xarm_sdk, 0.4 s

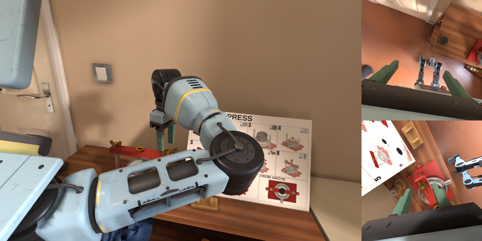R 442 -383 182, 0 0 -100, -92 38 0, 51. L 388 191 351, 0 0 -100, 0 -100 0, 110. Base. Camera -105 -489 484, 93 10 -36, 12 -99 4
right.set_servo_cartesian([441.9, -383.4, 182.2, 180.0, 0.0, -112.6])
right.set_gripper_position(392)
left.set_servo_cartesian([387.6, 190.7, 350.5, 179.9, 0.0, 0.1])
left.set_gripper_position(850)
base.move(0.0, 0.0, 0.0)

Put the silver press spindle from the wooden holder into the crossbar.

right.set_servo_cartesian([511.4, -385.3, 177.2, 179.8, -4.6, -97.7])
left.set_servo_cartesian([387.8, 190.8, 350.5, 179.9, 0.0, 0.1])
